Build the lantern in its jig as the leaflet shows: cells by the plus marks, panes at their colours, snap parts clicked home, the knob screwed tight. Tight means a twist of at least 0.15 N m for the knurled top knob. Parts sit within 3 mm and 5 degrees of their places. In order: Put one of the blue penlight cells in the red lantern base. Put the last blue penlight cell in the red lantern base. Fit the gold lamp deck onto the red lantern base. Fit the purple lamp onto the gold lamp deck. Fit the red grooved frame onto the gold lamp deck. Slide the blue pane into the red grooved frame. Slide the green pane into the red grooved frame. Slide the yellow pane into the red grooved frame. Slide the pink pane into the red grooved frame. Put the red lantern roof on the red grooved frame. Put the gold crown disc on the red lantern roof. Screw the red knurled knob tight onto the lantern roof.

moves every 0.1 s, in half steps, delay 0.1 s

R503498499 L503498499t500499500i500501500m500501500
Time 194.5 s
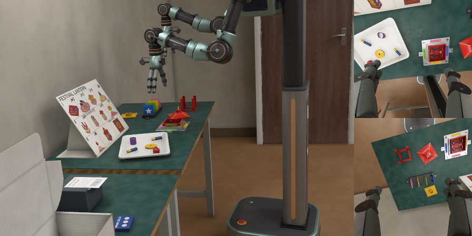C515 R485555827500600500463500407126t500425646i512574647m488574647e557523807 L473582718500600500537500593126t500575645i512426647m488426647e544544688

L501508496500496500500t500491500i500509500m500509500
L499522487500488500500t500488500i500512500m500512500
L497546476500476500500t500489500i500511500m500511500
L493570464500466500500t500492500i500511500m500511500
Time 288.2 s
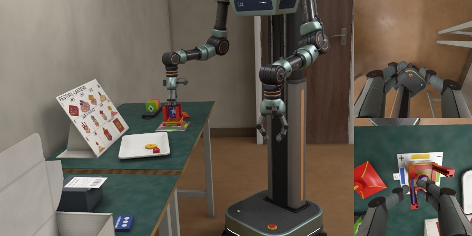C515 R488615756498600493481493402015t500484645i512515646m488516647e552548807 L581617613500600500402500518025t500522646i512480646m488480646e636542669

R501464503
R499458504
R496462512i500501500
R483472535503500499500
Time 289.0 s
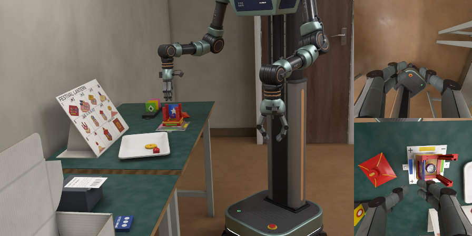C515 R482605767498600495481495402015t500484645i512516646m488516647e545544819 L581617613500600500402500518025t500522646i512480646m488480646e636542669

R442510605503500499500
R440510607504500498500
R443510604
R443512599504500501500
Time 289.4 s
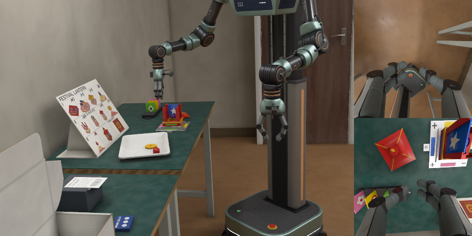C515 R469608790500600497481497402015t500483645i512516646m488516647e534534835 L581617613500600499402500518025t500522646i512480646m488480646e636542669

R449514591
R458514575503502499500
R470512554
R482510536502500501500
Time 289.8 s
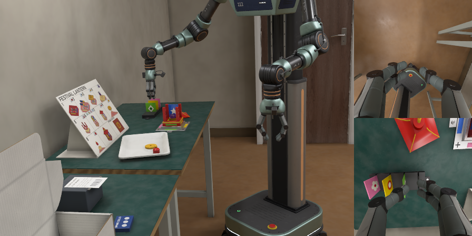C515 R457611810500600499480499402015t500483645i512516646m488516647e527528839 L581617613500600499402500518025t500522646i512480646m488480646e636542669

R489508526
R494508515
R499508509
R501504503
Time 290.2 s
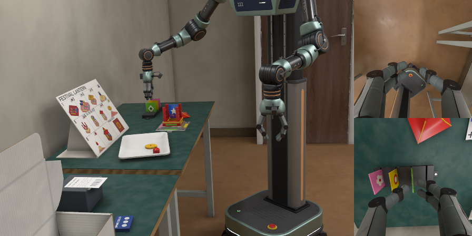C515 R454614816500600500480500402015t500483645i512516646m488516647e525527838 L581617613500600499402500518025t500522646i512480646m488480646e636542669

hold
hold
hold
hold
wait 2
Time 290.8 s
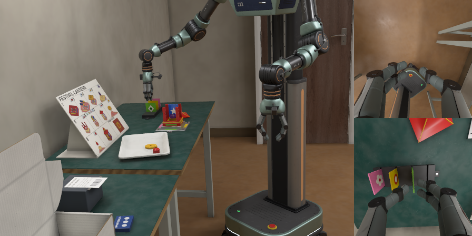C515 R454614816500600500480500402015t500483645i512516646m488516647e525527838 L581617613500600499402500518025t500522646i512480646m488480646e636542669

R503498499
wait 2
R503508499
R504520498
R504532498
R503534499t500504500i500496500m500495500
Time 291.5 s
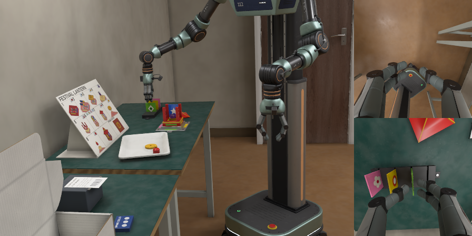C515 R454618816500600500480500402015t500483645i512516646m488516647e525528836 L581617613500600499402500518025t500522646i512480646m488480646e636542669

R503530499t500505500i500495500m500494500
R502522501502500501500m500494500
R502512501t500505500i500495500m500494499
Rt500505500i500495500m500494499
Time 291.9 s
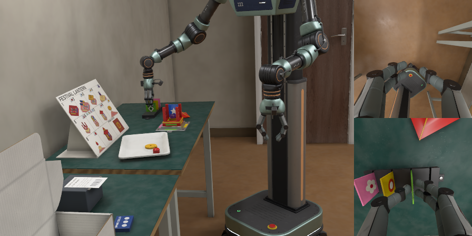C515 R454624816500600500480500402006t500488645i512512647m488510647e525531831 L581617613500600499402500518025t500522646i512480646m488480646e636542669

Rt500505500i500495500m500494500
Rt500499500i500495500m500499500
Rt500504498i500498499m500497498
Rt500510495i500494497m500493496
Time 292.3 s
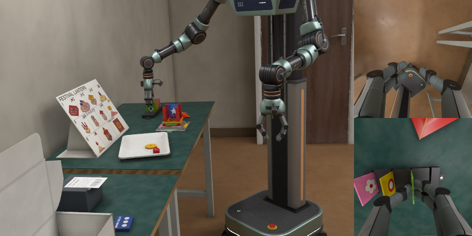C515 R454624816500600500480500402001t500490646i512507647m488507647e525531831 L581617613500600499402500518025t500522646i512480646m488480646e636542669

Rt500516492i500491495m500489495
Rt500516492i500489495m500488495
R503494499
R503480499
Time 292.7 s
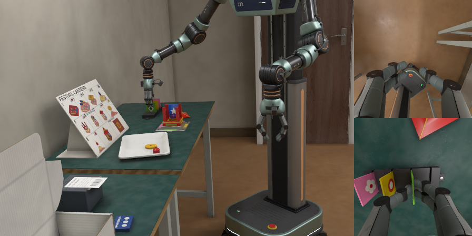C515 R454624816500600500480500402000t500492645i512507646m488507646e525531831 L581617613500600499402500518025t500522646i512480646m488480646e636542669

R503464499
R505454493
R511452481
R522448454498502499500
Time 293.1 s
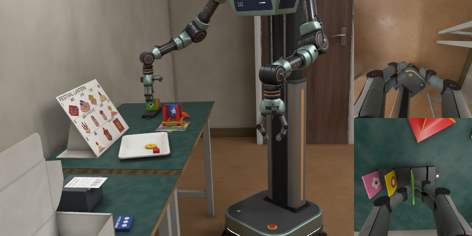C515 R454617815499600501480501402000t500492645i512507646m488507646e526529835 L581617613500600499402500518025t500522646i512480646m488480646e636542669

R531444427
R538442410497500501500
R541446402
R547448394496500499500
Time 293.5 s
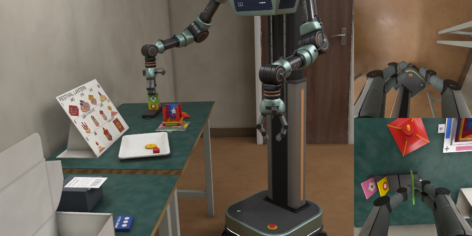C515 R461605798499600499480499402000t500492645i512507646m488507646e529530838 L581617613500600499402500518025t500522646i512480646m488480646e636542669

R545454393
R545458393497500501500
R545460393497500501500
R546464391496500499500
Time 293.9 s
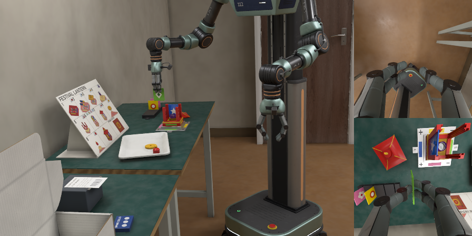C515 R470596775499600497479497402000t500492645i512507646m488507646e533537827 L581617613500600499402500518025t500522646i512480646m488480646e636542669

R546468388
R546476391
R542484400497500501500
R535494417
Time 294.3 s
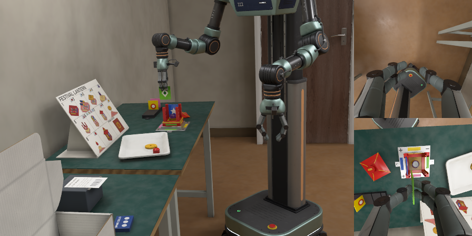C515 R479590751499600495479495402000t500492645i512507646m488507646e540546805 L581617613500600499402500518025t500522646i512480646m488480646e636542669

R525502442
R517512465
R507520486
R504520498
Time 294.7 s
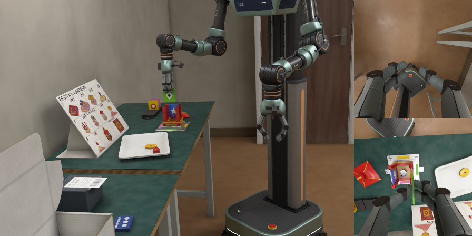C515 R484591739499600495479495402000t500492645i512507646m488507646e547547791 L581617613500600500402500518025t500522646i512480646m488480646e636542669

R501514503
R501506503
hold
hold
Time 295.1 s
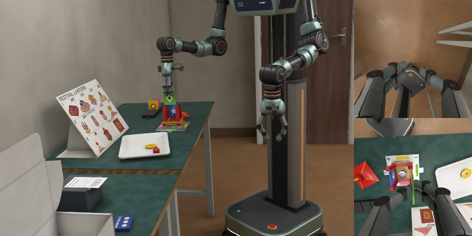C515 R484594739499600495479494402000t500492645i512507646m488507646e548547790 L581617613500600500402500518025t500522646i512480646m488480646e636542669

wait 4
R499500504
hold
hold
hold
R502500501497500501500
R502504501497498501500
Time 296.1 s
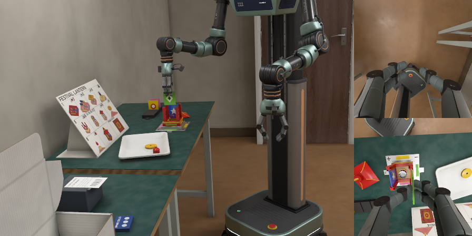C515 R484594740499600495479494402000t500492645i512507646m488507646e547547791 L581617613500600500402500518025t500522646i512480646m488480646e636542669

R503508502496496499500
R502510504
R501510503
R502510501499500502500
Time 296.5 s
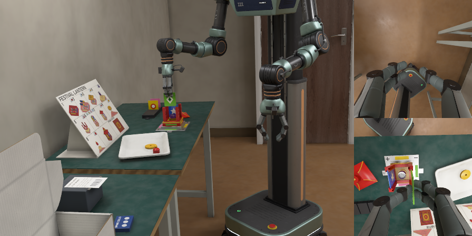C515 R484596740499600492481492402000t500492645i512507646m488507646e548548792 L581617613500600500402500518025t500522646i512480646m488480646e636542669

R502510501
R502510501t500514493i500489495m500488494
hold
hold
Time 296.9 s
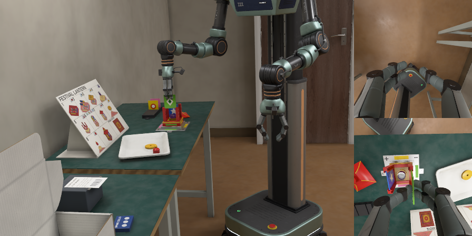C515 R484599740499600492481492402000t500492645i512507646m488507646e548548792 L581617613500600500402500518025t500522646i512480646m488480646e636542669

hold
R501514503
R501534503
R502550504
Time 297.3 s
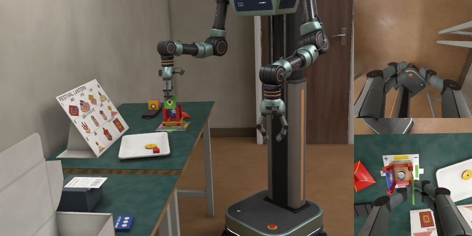C515 R484600740499600492481492402000t500492645i512507646m488506646e548548792 L581617613500600500402500518025t500522646i512480646m488480646e636542669

R502558501
R502552501
R501540503t500511495i500492496m500491496
R501522503t500504499i500497499m500497499
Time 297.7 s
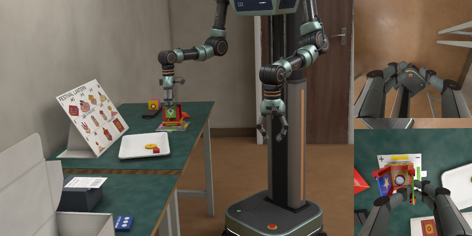C515 R484612739499600492481492402000t500492645i512507646m488506646e549548792 L581617613500600500402500518025t500522646i512480646m488480646e636542669

Rt500499500i500501500m500501500
Rt500498500i500502500m500502500
Rt500497500i500503500m500503500
Rt500496500i500504500m500504500
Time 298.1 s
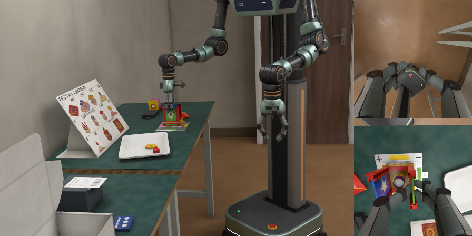C515 R484615740499600492481492402001t500490645i512509647m488508647e549548792 L581617613500600500402500518025t500522646i512480646m488480646e636542669

Rt500494500i500506500m500506500
hold
hold
Rm500502500
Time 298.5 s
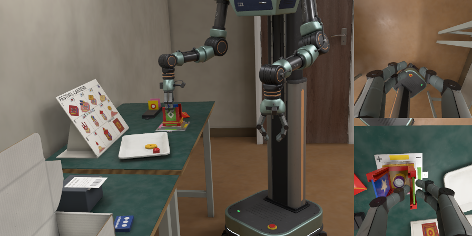C515 R484615740499600492481492402012t500485645i512514646m488513647e549548792 L581617613500600500402500518025t500522646i512480646m488480646e636542669

hold
hold
R501482503
R501464503
R500456507
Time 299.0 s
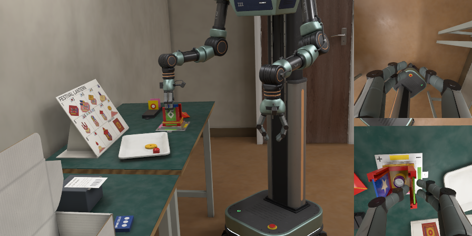C515 R484613740499600492481492402015t500484645i512515647m488515647e549548792 L581617613500600500402500518025t500522646i512480646m488480646e636542669

R497458515t500499500i500501500m500501500
R491466538501500498500
R483474563
R471482592503500499500
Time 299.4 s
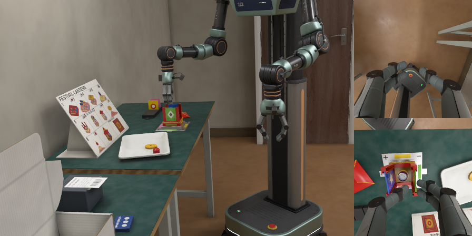C515 R483605743499600492481492402016t500483645i512516647m488516647e548548796 L581617613500600500402500518025t500522646i512480646m488480646e636542669

R466486608503500499500
R465492617503500499500
R465498617503500499500
R464500616503500499500
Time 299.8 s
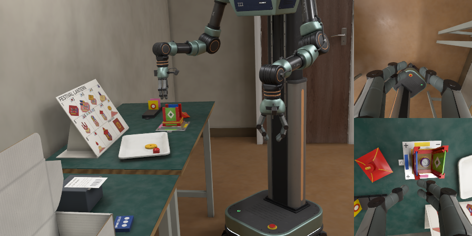C515 R476602765499600494481494402016t500483645i512516647m488516647e540544817 L581617613500600500402500518025t500522646i512480646m488480646e636542669

R464504616503500499500
R466508613503502499500
R467510614503502499500
R466514615503500499500
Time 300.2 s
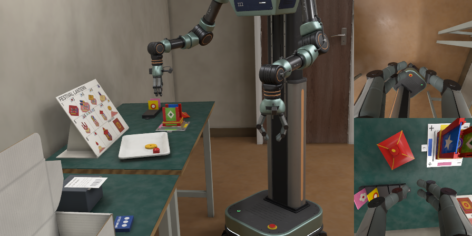C515 R469603790500600496480496402016t500483645i512516647m488516647e533533837 L581617613500600500402500518025t500522646i512480646m488480646e636542669

R466518615504500501500
R468520609
R471522599503500499500
R477522579503500499500
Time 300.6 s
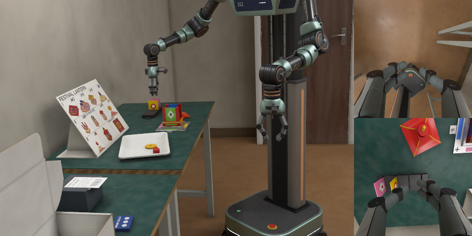C515 R461607814500600498480498402016t500483645i512516647m488516647e529522848 L581617613500600499402500518025t500522646i512480646m488480646e636542669

R483520559
R490516539502500501500
R495514525
R500512514
